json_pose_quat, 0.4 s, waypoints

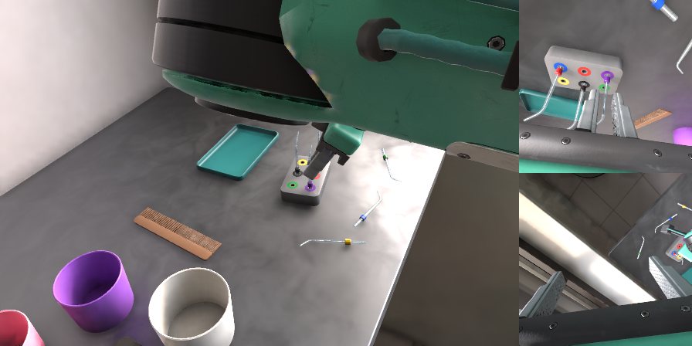R 577 45 381, 0 0 -100, 0 100 0, 110. L 679 339 73, 32 38 -87, -76 65 0, 17. Camera 208 569 479, 76 -22 -62, -35 -93 -10
{"right": {"position": [0.577, 0.045, 0.381], "rotation": [0.001, 0.000, -1.000, 0.001], "gripper": 0.110}, "left": {"position": [0.679, 0.339, 0.073], "rotation": [0.235, -0.407, 0.876, 0.109], "gripper": 0.017}}

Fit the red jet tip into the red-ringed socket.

{"right": {"position": [0.576, 0.044, 0.381], "rotation": [0.001, 0.000, -1.000, 0.000]}, "left": {"position": [0.669, 0.317, 0.120], "rotation": [0.236, -0.407, 0.876, 0.108]}}
